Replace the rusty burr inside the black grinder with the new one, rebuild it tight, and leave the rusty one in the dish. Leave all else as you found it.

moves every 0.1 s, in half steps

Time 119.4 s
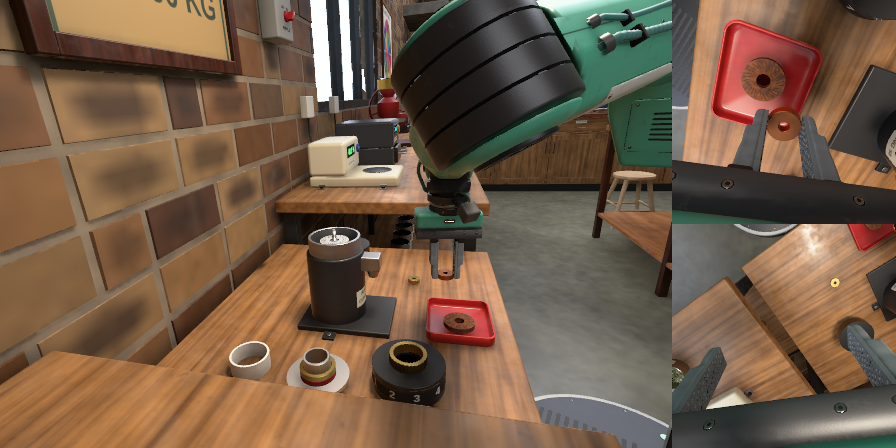C518 R573493470501600500439500421110e626453546 L543578404500600500401500511028e525498317

L438426517
L434430519
L432434519
L428436521
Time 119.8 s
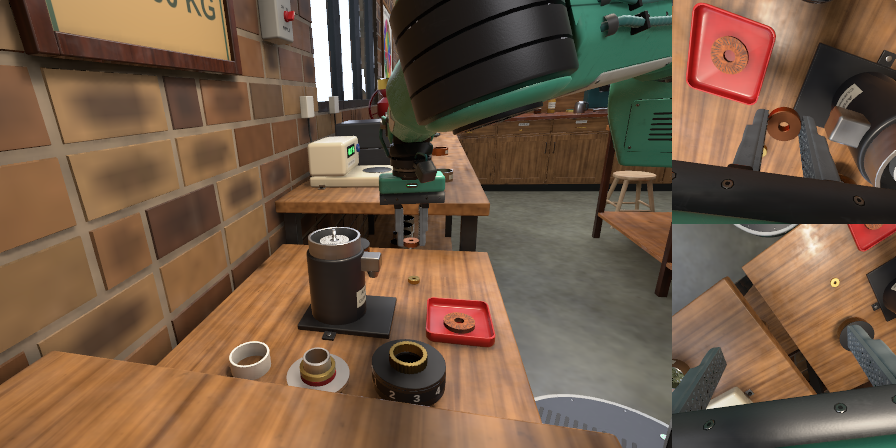C518 R573493470501600500439500421110e626453546 L528563408501600501401501511028e524491317

L426442523498500502500
L424446523
L420450525
L416460525
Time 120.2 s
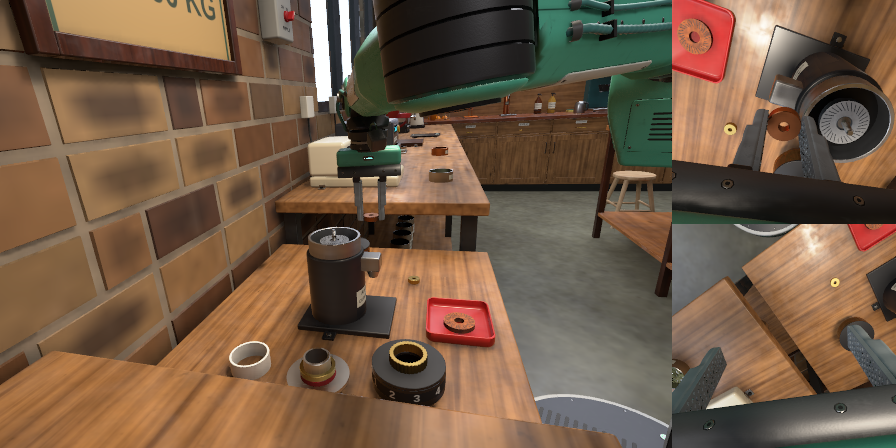C518 R573493470500600500439500421110e626453546 L509551413501600500401501511028e521489321

L416472525e480492536
L428498521e482496534
L444520517
L470528510
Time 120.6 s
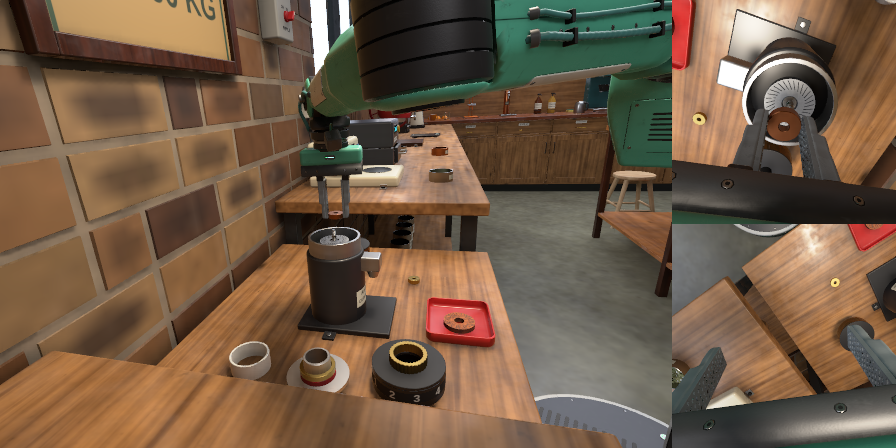C518 R573493470501600500439500421110e626453546 L494553418501600500401501511028e517489328

L490522504
L500510502
L504502500
hold
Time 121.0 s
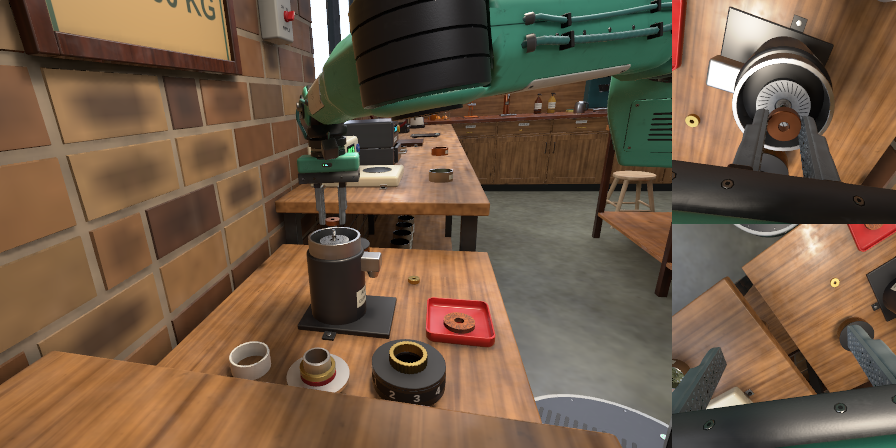C518 R573493470500600500439500421110e626453546 L494555418500600500401500511028e517490329

L504498500
hold
L504500500
L504504500
L504514500
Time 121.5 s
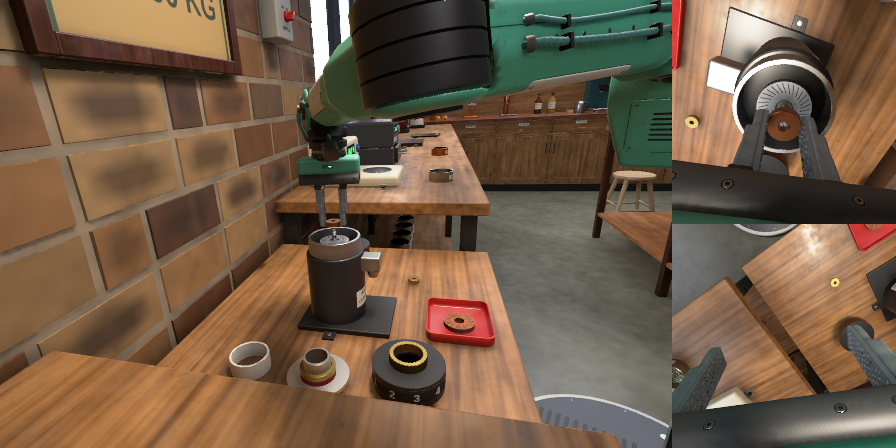C518 R573493470501600500439500421110e626453546 L494556418500600500401500511028e517490329

L504522500
L504526502
L504528500
L504520500
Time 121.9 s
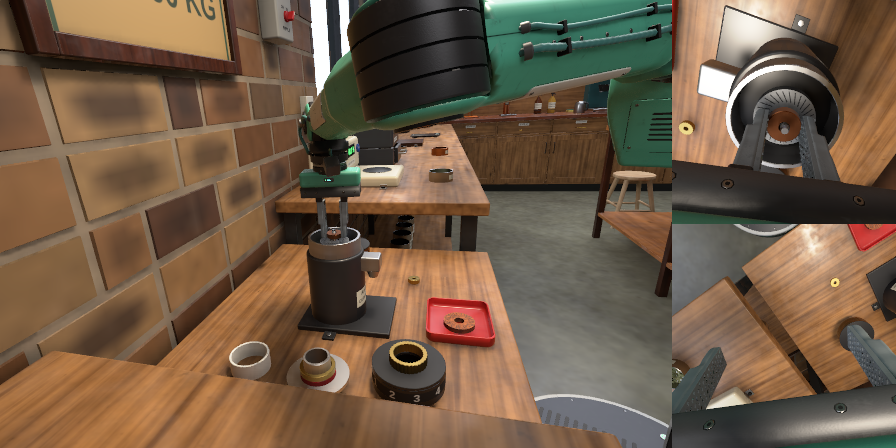C518 R573493470501600500439500421110e626453546 L494563418500600500401500511028e517492330

L504510500
L504504500
hold
hold
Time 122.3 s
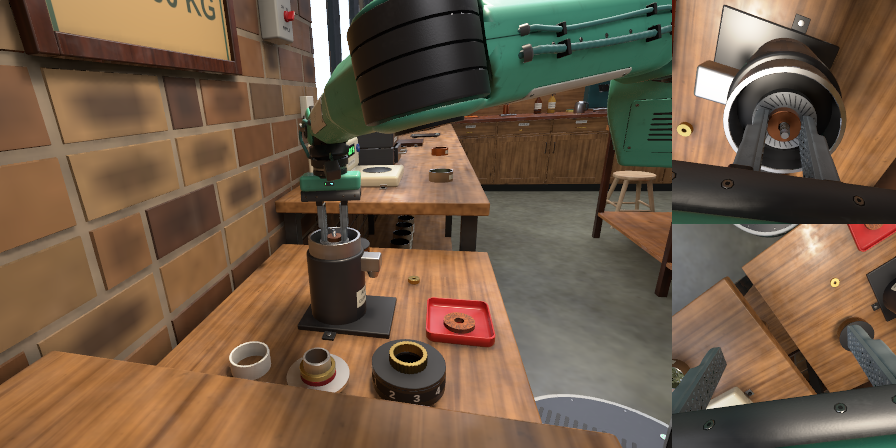C518 R573493470500600500439500421110e626453546 L494564418500600500401500511028e517493330

L504498500500500500514
hold
hold
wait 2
L502490500
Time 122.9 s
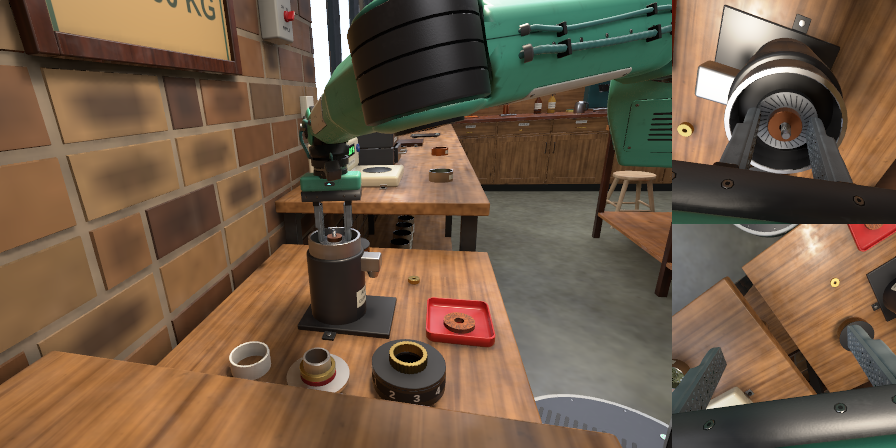C518 R573493470501600500439500421110e626453546 L494564418500600500401500511042e517493330

L502482500
L502468500
L504454502500494500500
L516442510500470500500
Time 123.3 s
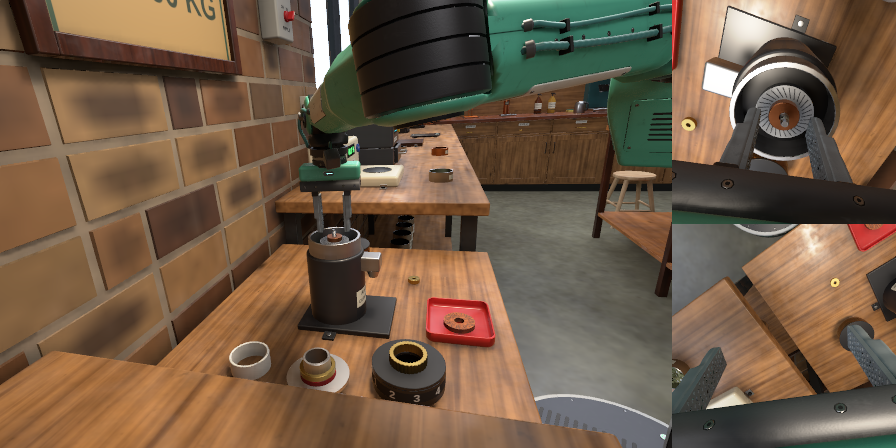C518 R573493470501600500439500421110e626453546 L494558418500600500400500509042e517491329

L534438520500444500500e494482510
L558460537500426500500e488490526
L575490549500418500500e484504538
L581518553500416500500e481512548
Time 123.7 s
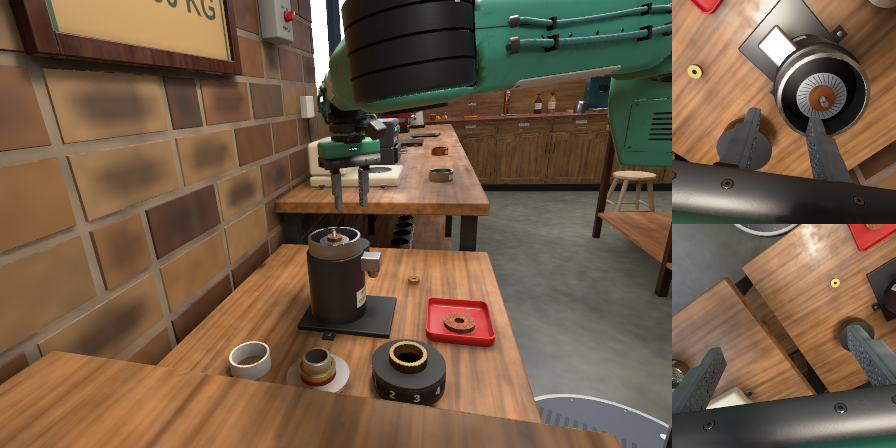C518 R573493470501600500439500421110e626453546 L505550425500600500409500458042e515489334

L577534551502416500500
L574546547502416498500
L572554545500416498500
L568560543500416500500
